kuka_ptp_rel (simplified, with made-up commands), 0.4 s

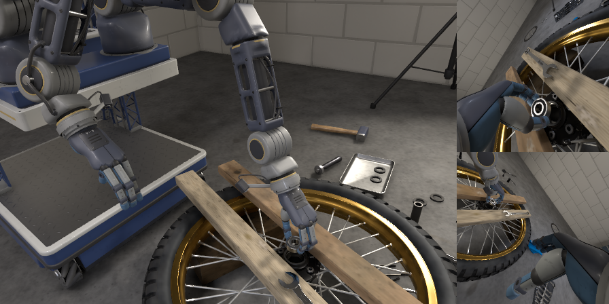R joints -16 53 -33 142 -28 -55 30, 573 -192 429, 0 0 -100, 100 0 0, 81, tips 13 -10 103, 18 89 104, 3 90 105, -11 90 102. L joints 2 86 10 75 -15 -16 -6, 800 50 232, 0 -1 -100, -95 31 0, 32, tips 13 -17 105, 20 -62 105, 5 -60 105, -8 -36 47. Torso joints 176. Camera 1056 -426 775, -58 64 -50, 77 64 -7

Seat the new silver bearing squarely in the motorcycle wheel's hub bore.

L: PTP_REL {A1 1.69, A2 4.19, A3 2.14, A4 -4.46, A5 -2.62, A6 0.74, A7 0.00}
L: GRIP(16.9)
